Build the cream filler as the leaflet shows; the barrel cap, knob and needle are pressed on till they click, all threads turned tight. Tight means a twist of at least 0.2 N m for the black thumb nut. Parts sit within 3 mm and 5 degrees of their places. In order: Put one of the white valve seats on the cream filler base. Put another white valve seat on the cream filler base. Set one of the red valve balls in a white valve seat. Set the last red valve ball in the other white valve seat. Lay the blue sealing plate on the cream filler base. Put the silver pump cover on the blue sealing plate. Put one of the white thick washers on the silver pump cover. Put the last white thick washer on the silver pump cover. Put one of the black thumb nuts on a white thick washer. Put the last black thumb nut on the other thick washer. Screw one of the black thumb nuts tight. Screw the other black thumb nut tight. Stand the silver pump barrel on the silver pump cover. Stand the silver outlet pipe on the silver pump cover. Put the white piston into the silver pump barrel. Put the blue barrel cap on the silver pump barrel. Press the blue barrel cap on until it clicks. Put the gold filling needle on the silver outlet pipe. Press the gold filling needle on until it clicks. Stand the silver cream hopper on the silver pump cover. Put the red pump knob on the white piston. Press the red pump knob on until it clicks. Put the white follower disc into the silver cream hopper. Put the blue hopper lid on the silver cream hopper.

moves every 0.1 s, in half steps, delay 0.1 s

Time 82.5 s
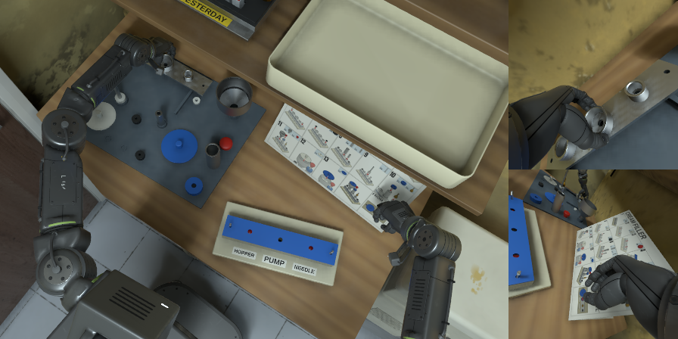C570 R592770319500600500461500592008t512529604i520550605m505550605r492534556l482532550e578729228 L448801445500600500452500412043t513488604i520432605m506432605r492466552l483467547e405743358

L499454494i499509499r500500498l500500498e504476503
L499464494
L500478496t501481497r500500498l500500498
hold
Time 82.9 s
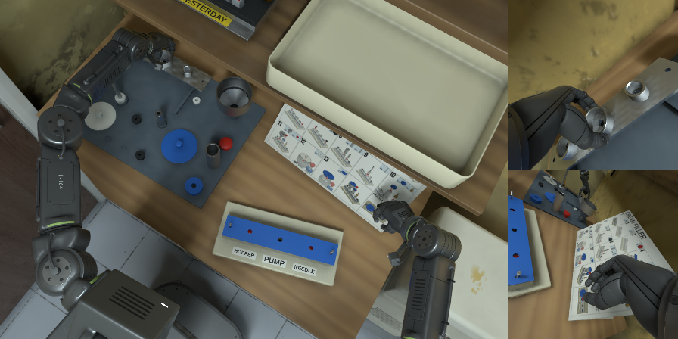C570 R591769318500600500461500592008t512529604i520550605m505550605r492534556l482532550e578729228 L448795445500600500452500412043t513489604i520433605m506432605r492466550l482467545e404739358

hold
hold
Lr500499499l500499499
hold
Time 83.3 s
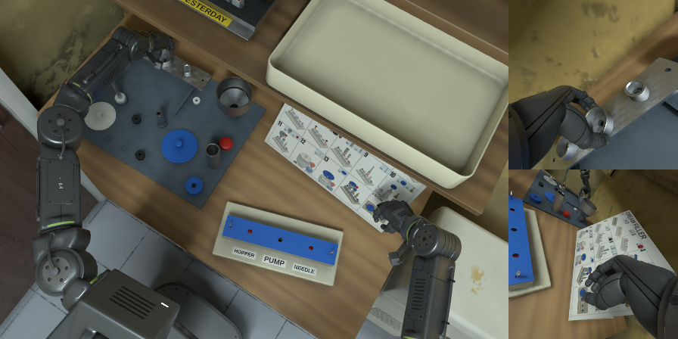C570 R591769319500600500461500592008t512529604i520550605m505550605r492534556l482532550e578729228 L448795445500600500452500412043t513489605i520433605m506432605r492466549l482467544e405739358

hold
L503492492
Lr499499499l500499500
hold
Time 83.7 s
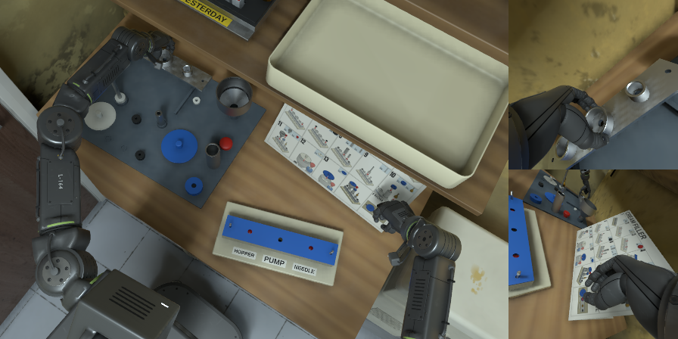C570 R591769319500600500461500592008t512529604i520550605m505550605r492534556l482532550e578729228 L448795445500600500452500412043t513489605i520433605m506432605r492466548l482466543e404739358

hold
hold
L494470485
L488442473
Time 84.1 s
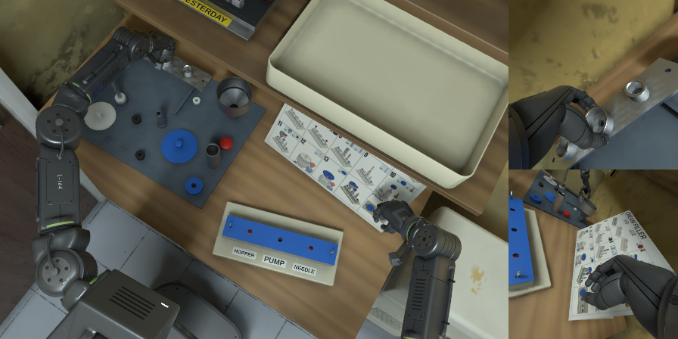C570 R591769319500600500461500592008t512529604i520550605m505550605r492534556l482532550e578729228 L449794445500600500452500412043t513489605i520433605m506432605r491465547l482465543e403738358

L483410450
L482394428
L494390408
L508396394
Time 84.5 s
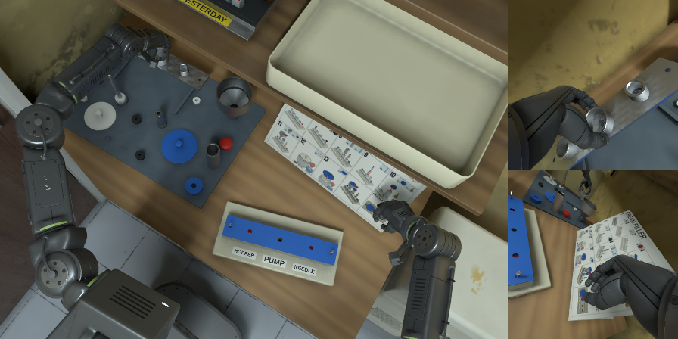C570 R591769319500600500461500592008t512529604i520550605m505550605r492534556l482532550e578729228 L446783439500600501452501412043t513489605i520433605m506432605r491465547l482465543e394733355

L529410388e445468468
L547424383e462472475
L564440381e483472484
L575454381e502474495
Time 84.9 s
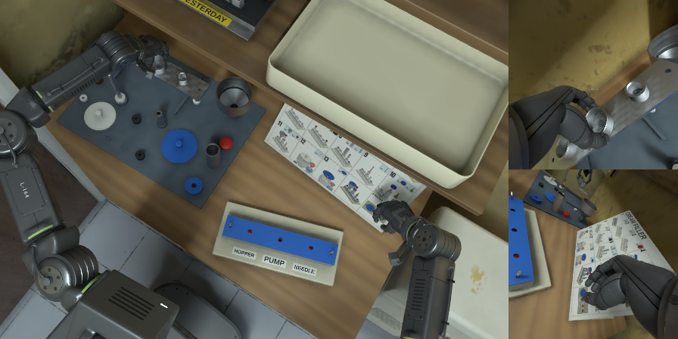C570 R591769319500600500461500592008t512529604i520550605m505550605r492534556l482532550e578729228 L451767419500600501452501412043t513489605i520433605m506432605r491465547l482465543e382726348

L585468383e516472501
L591478384e531468507
L596488386498498501500
L599494387498494501500
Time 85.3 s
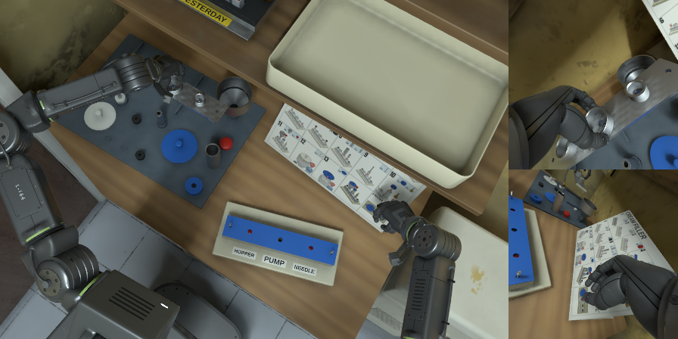C570 R591769319500600500461500592008t512529604i520550605m505550605r492534556l482532550e578729228 L465762400500600501452501412043t513489605i520433605m506432605r491465547l482465543e385722348

L600500389500492500500
L600506389500490500500e583458515
L598508390500490500500e595456513
L595510389498488501500e607444505
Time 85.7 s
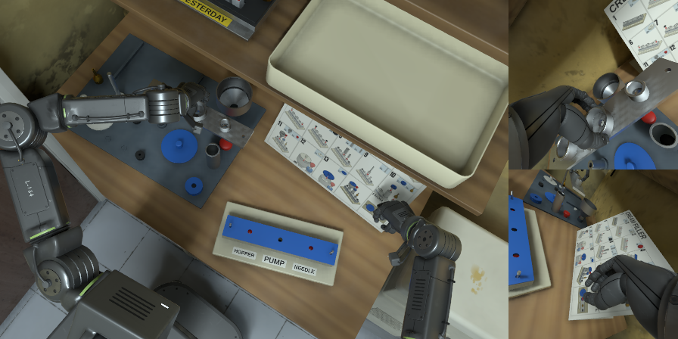C570 R592770319500600500461500592008t512529604i520550605m505550605r492534556l482532550e578729228 L482763382500600501457501410043t513489605i520433605m506432605r491465547l482465543e398715351

L595514389499488498500e616436493
L592516388499490498500e625430479
L590518387500490500500e629434470
L587518386500490500500e635436456
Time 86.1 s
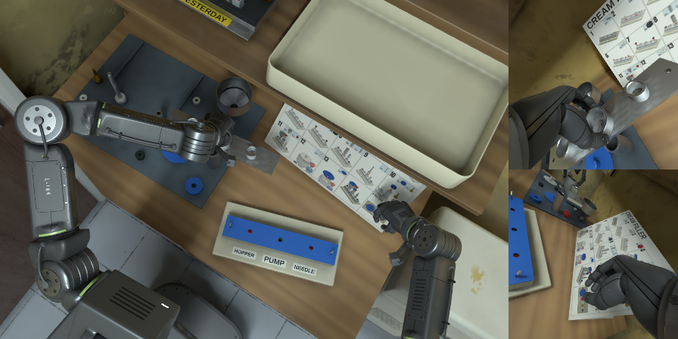C570 R592770318500600500461500592008t512529604i520550605m505550605r492534556l482532550e578729228 L498766364500600501463500407043t513489605i520433605m506432605r491465547l482465543e417704349

L584520386500488500500e638448448
L582520385500488500500e636452433
L579520384500488500500e633468430
L578522382500490500500e627486433
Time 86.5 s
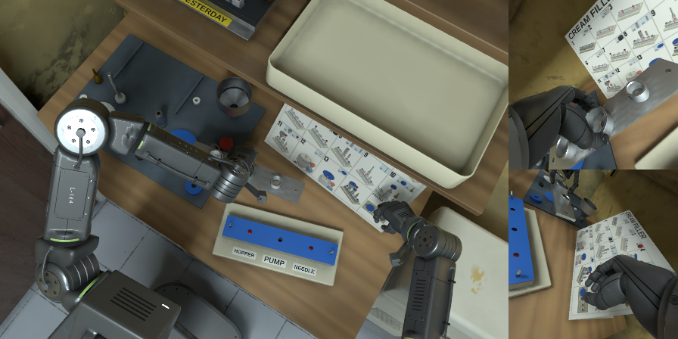C570 R592770318500600500461500592008t512529604i520550605m505550605r492534556l482532550e578729228 L513770345499600501469501405043t513489605i520433605m506432605r491465547l482465543e440695339

L575524381499490498500
L573526380499490498500
L570528380499488498500e611542448
L564530385500490500500e603550450
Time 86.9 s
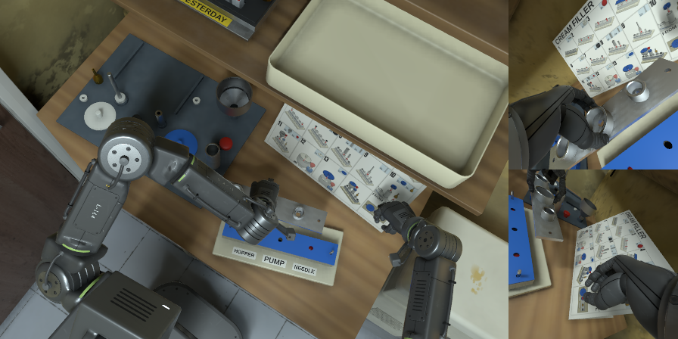C570 R592770318500600500461500592008t512529604i520550605m505550605r492534556l482532550e578729228 L526774326499600501475501403043t513489605i520433605m506432605r491465547l482465543e460697328

L547536414498492501500
L527540448
L508530477499498498500
hold
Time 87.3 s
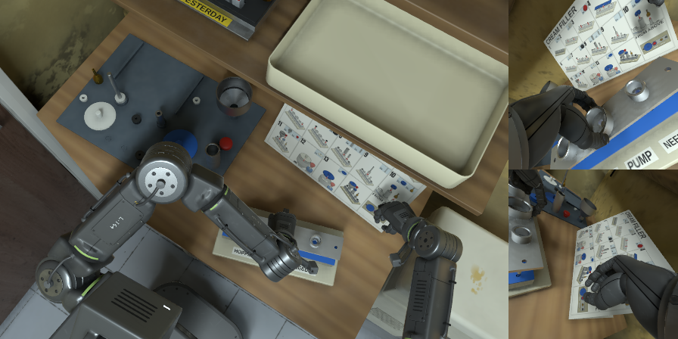C570 R592770318500600500461500592008t512529604i520550605m505550605r492534556l482532550e578729228 L534781312498600501480500402043t513489605i520433605m506432605r491465547l482465543e471704323

hold
L497498499
hold
hold
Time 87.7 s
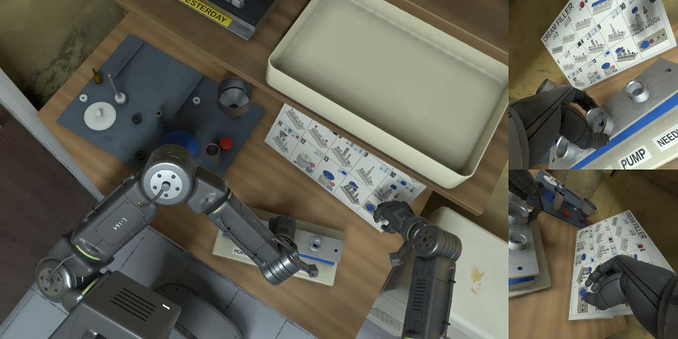C570 R592769318500600500461500592008t512529604i520550605m505550605r492534556l482532550e578729228 L534783312499600501480500402043t513489605i520433605m506432605r491465547l482465543e471705323

hold
L496496500
L492498502
hold
